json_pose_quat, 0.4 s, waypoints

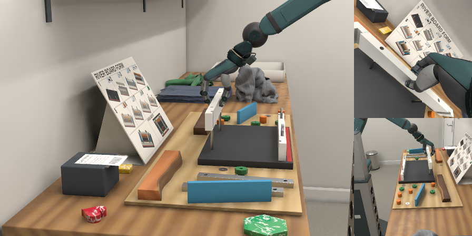R 52 -583 150, -3 -1 -100, 1 -100 1, 15, tips 16 32 124, 21 62 125, 5 62 125. Base. Camera 1582 -436 462, -96 -17 -23, -17 99 -1
{"arm": {"position": [0.052, -0.583, 0.150], "rotation": [0.003, 1.000, 0.004, -0.017], "gripper": 0.015, "thumb": [0.016, 0.032, 0.124], "index": [0.021, 0.062, 0.125], "middle": [0.005, 0.062, 0.125]}, "base": [0.000, 0.000, 0.000]}

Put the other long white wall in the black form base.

{"arm": {"position": [0.052, -0.583, 0.121], "rotation": [0.010, 1.000, 0.004, -0.019], "gripper": 0.000, "thumb": [0.016, 0.050, 0.118], "index": [0.021, 0.051, 0.121], "middle": [0.005, 0.054, 0.122]}}
